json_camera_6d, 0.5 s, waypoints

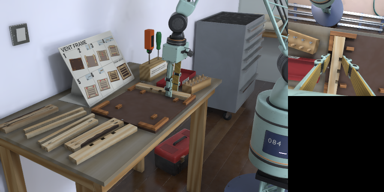R 140 -31 1517, -4 90 44, -55 35 -76, 53. Camera 627, -1 -91 -40
{"arm": {"position": [0.140, -0.031, 1.517], "rotation": [0.836, 0.272, -0.476, -0.546, 0.346, -0.763], "gripper": 0.053}}

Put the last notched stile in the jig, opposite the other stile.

{"arm": {"position": [0.125, -0.061, 1.485], "rotation": [0.793, 0.295, -0.534, -0.608, 0.324, -0.724], "gripper": 0.053}}
